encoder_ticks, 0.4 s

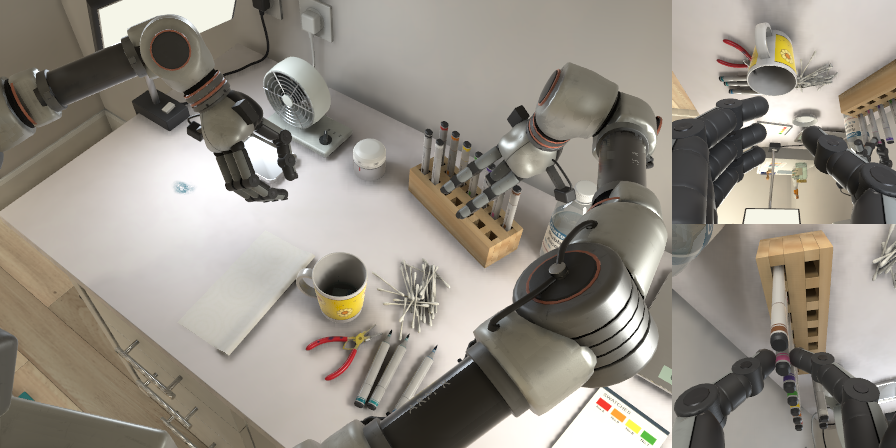R joints -54 133 30 58 -36 66 37, 693 -469 152, 26 23 -94, -67 74 0, 9, tips 0 -15 145, 23 103 129, 0 11 147, -23 103 129. L joints 98 7 -83 63 -58 76 37, 548 -144 231, -17 -58 -80, 95 -32 3, 27, tips 0 23 145, 23 -21 146, 0 -22 146, -23 -22 146. Torso joints 497. Base. Camera -41 -391 910, 61 17 -78, 23 -97 -4
1435,3559,2387,2704,1637,2797,2464,9,0,-15,145,23,103,129,0,11,147,-23,103,129,3167,2124,1103,2769,1387,2913,2471,27,0,23,145,23,-21,146,0,-22,146,-23,-22,146,497,0,0,2048

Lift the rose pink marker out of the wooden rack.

1438,3560,2387,2703,1638,2801,2465,0,0,10,132,23,95,136,0,-25,124,-23,95,136,3167,2125,1103,2770,1387,2913,2471,27,0,23,145,23,-21,147,0,-21,147,-23,-21,147,497,0,0,2048
